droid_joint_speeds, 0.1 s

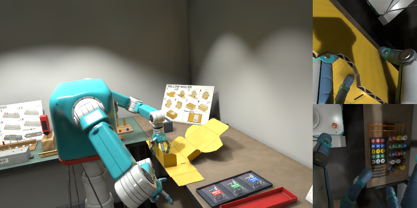R joints 20 63 -72 131 22 -57 127, 256 -225 763, 27 26 -93, 71 -71 1, 126, tips 0 -73 123, 97 0 107, 0 67 125, 7 0 111. L joints 56 26 -70 101 59 -91 83, 371 66 835, 1 0 -100, -100 -3 -1, 60, tips 0 37 123, 36 0 123, 0 -37 123, -36 0 123. Torso joints 491. Base. Camera 27 -1158 1461, 26 93 -26, 95 -29 -8

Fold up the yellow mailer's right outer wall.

[0.17, -0.40, 0.07, -0.39, 0.01, -0.06, 0.01, 0.00, 0.000, 0.000, 0.000, 0.000, 0.000, 0.000, 0.000, 0.000, 0.000, 0.000, 0.000, 0.000, 0.00, 0.00, 0.00, -0.01, 0.00, 0.01, -0.01, 0.64, 0.000, 0.000, 0.000, 0.000, 0.000, -0.010, 0.000, 0.000, 0.000, -0.011, 0.000, -0.001, 0.000, 0.000, 0.000, 0.00]
